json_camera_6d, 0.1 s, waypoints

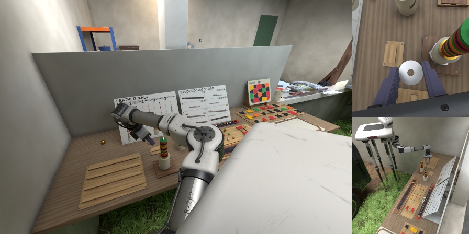R -131 120 714, 37 62 69, 62 40 -68, 37. Base. Head -51 30. Camera 1392, 0 -87 -50
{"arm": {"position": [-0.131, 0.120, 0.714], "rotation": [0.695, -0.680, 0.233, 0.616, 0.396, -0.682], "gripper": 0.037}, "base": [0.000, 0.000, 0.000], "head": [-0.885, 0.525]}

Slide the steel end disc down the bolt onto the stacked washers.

{"arm": {"position": [-0.100, 0.089, 0.631], "rotation": [0.717, -0.665, 0.207, 0.580, 0.406, -0.706], "gripper": 0.031}, "base": [0.000, 0.000, 0.000], "head": [-0.877, 0.526]}
